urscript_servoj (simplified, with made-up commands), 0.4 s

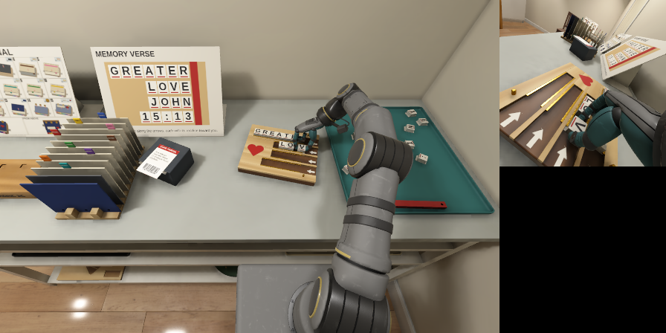R joints 21 59 14 53 26 82 -91, 552 -18 38, -24 6 -97, 23 97 0, 13, tips 13 20 104, 13 54 105, 5 38 53. Torso joints 450. Base. Head 0 53. Camera 14 158 634, 61 0 -79, 0 -100 0
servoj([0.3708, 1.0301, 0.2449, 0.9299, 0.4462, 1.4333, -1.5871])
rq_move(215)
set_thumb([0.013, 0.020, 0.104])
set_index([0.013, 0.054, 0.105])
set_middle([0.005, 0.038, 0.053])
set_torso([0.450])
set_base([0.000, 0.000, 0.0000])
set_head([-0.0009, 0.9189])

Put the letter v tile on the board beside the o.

servoj([0.3658, 1.0323, 0.2465, 0.9306, 0.4469, 1.4265, -1.5840])
rq_move(255)
set_index([0.013, 0.053, 0.105])
set_middle([0.005, 0.037, 0.053])
